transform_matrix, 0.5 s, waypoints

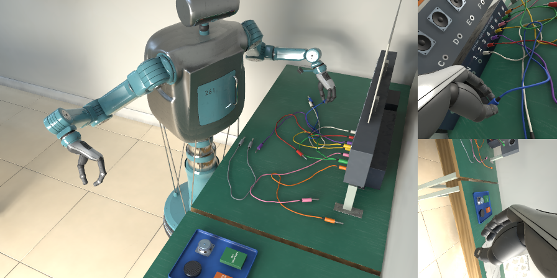R 181 -595 224, 35 -39 -85, 74 67 -1, 25, tips 15 27 124, 21 67 125, 4 67 125. L 281 559 73, 5 6 -100, -99 12 -4, 8, tips 15 -35 124, 21 -58 125, 4 -58 125. Base. Camera 1164 -872 1114, -62 49 -62, 65 76 -4
right matrix: -0.575 0.741 0.348 0.181 0.629 0.672 -0.392 -0.595 -0.524 -0.007 -0.852 0.224; gripper: 0.025; thumb: 0.015 0.027 0.124; index: 0.021 0.067 0.125; middle: 0.004 0.067 0.125
left matrix: -0.112 -0.993 0.047 0.281 -0.991 0.115 0.061 0.559 -0.066 -0.040 -0.997 0.073; gripper: 0.008; thumb: 0.015 -0.035 0.124; index: 0.021 -0.058 0.125; middle: 0.004 -0.058 0.125
base: 0.000 0.000 0.000

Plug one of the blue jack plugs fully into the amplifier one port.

right matrix: -0.574 0.741 0.348 0.181 0.629 0.672 -0.392 -0.595 -0.524 -0.007 -0.852 0.225; index: 0.021 0.068 0.125
left matrix: -0.675 -0.733 0.079 0.352 -0.735 0.678 0.017 0.510 -0.066 -0.047 -0.997 0.081; gripper: 0.000; thumb: 0.017 -0.053 0.117; index: 0.020 -0.046 0.121; middle: 0.005 -0.051 0.122
